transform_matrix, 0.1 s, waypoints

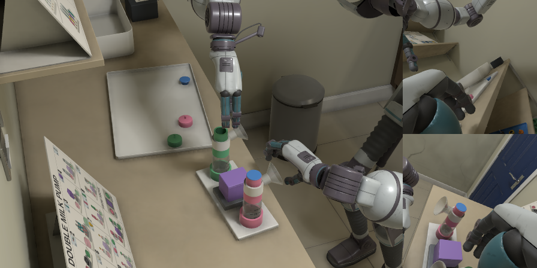R 675 -22 224, 0 2 -100, 54 84 2, 44, tips 21 26 153, 34 90 155, 9 90 155. L 554 59 41, 9 -57 -81, -14 80 -58, 62, tips 22 -16 153, 34 -99 155, 9 -99 155. Base. Camera 1371 1057 1213, -38 -67 -64, -87 50 -1
right matrix: -0.844 0.537 0.003 0.675 0.537 0.844 0.019 -0.022 0.008 0.018 -1.000 0.224; gripper: 0.044; thumb: 0.021 0.026 0.153; index: 0.034 0.090 0.155; middle: 0.009 0.090 0.155
left matrix: -0.987 -0.136 0.091 0.554 -0.164 0.803 -0.574 0.059 0.005 -0.581 -0.814 0.041; gripper: 0.062; thumb: 0.022 -0.016 0.153; index: 0.034 -0.099 0.155; middle: 0.009 -0.099 0.155
base: 0.000 0.000 0.000

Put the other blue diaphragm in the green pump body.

right matrix: -0.815 0.579 -0.007 0.668 0.579 0.815 0.009 -0.052 0.011 0.004 -1.000 0.218; thumb: 0.021 0.025 0.153
left matrix: -0.987 -0.136 0.091 0.554 -0.163 0.803 -0.573 0.058 0.005 -0.580 -0.814 0.041; gripper: 0.063; middle: 0.009 -0.100 0.155
